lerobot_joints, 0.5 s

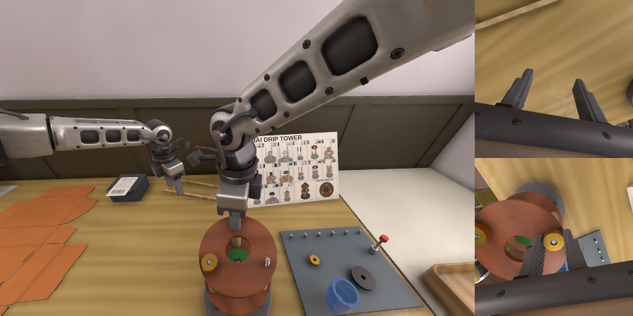R joints 143 -12 -130 99 -28 51 154, 340 67 255, 1 0 -100, 100 5 1, 27. L joints 105 54 -119 90 -81 73 2, 480 320 161, 0 0 -100, -50 -87 0, 58. Torso joints 456. Base. Camera 127 19 549, 82 18 -54, 21 -98 0
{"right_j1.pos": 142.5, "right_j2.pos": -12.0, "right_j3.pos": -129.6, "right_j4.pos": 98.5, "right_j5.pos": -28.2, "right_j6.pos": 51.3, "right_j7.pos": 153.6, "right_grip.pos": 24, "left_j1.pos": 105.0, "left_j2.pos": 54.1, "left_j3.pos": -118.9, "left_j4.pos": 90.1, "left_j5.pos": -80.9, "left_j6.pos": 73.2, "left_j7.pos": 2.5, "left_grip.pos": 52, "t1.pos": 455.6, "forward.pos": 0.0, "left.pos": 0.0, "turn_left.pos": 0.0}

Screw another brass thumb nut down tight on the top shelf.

{"right_j1.pos": 139.0, "right_j2.pos": -9.1, "right_j3.pos": -126.2, "right_j4.pos": 98.8, "right_j5.pos": -35.1, "right_j6.pos": 53.5, "right_j7.pos": 137.0, "right_grip.pos": 38, "left_j1.pos": 104.9, "left_j2.pos": 54.1, "left_j3.pos": -118.9, "left_j4.pos": 90.1, "left_j5.pos": -80.9, "left_j6.pos": 73.2, "left_j7.pos": 2.5, "left_grip.pos": 52, "t1.pos": 455.7, "forward.pos": 0.0, "left.pos": 0.0, "turn_left.pos": 0.0}
